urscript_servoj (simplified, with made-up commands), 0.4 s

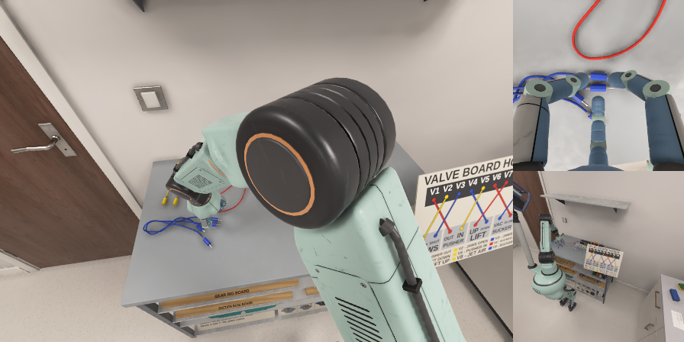R joints -39 30 102 -31 33 -167, 445 305 919, 28 -4 -96, -62 -77 -15, 29, tips 0 -22 147, 19 11 146, -20 11 147. Torso joints 274. Base. Camera 52 202 1523, 67 -7 -74, -10 -99 0
servoj([-0.6759, 0.5318, 1.7864, -0.5446, 0.5791, -2.9197])
rq_move(204)
set_thumb([0.000, -0.022, 0.147])
set_index([0.019, 0.011, 0.146])
set_middle([-0.020, 0.011, 0.147])
set_torso([0.274])
set_base([0.000, 0.000, 0.0000])

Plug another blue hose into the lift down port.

servoj([-0.6564, 0.5649, 1.7155, -0.4023, 0.6594, -2.6871])
rq_move(203)
set_thumb([0.000, -0.022, 0.146])
set_index([0.020, 0.011, 0.146])
set_middle([-0.020, 0.012, 0.147])
set_base([0.000, 0.000, -0.0001])
